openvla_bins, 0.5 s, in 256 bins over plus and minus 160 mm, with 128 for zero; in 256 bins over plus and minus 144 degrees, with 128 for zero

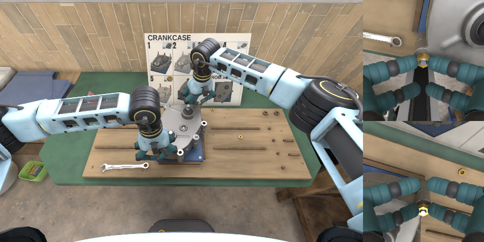R 63 -80 667, -3 50 86, 95 -25 18, 5, tips 19 -10 109, 19 11 109, -19 13 110, -19 -13 109. L -76 107 535, 2 63 77, 98 -18 13, 9, tips 19 11 109, 19 -13 110, -19 -11 109, -19 10 109. Base. Head 0 55. Camera 605, 0 -57 -82

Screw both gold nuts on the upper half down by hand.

139 129 127 128 148 157 0 128 131 128 128 125 128 128 130 128 128 131 128 116 126 129 128 149 157 0 128 127 128 128 127 127 128 131 128 128 125 128 128 128 128 128 128
